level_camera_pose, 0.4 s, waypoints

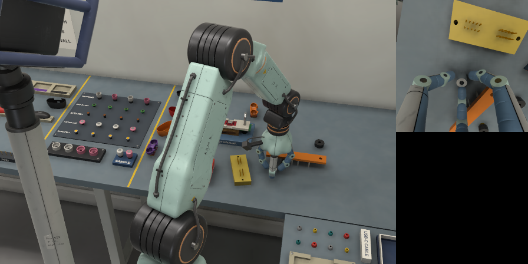R 198 978 974, 0 100 0, 23 1 97, 31, tips 0 -24 146, 20 11 146, -20 12 146. Base. Camera 1002, -1 65 76, 100 2 0
R550745494500600500523501597031t500500500i500500500m500500500 B500500500

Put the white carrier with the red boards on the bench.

R550736494500600500523500597069t500481500i517510500m483510500
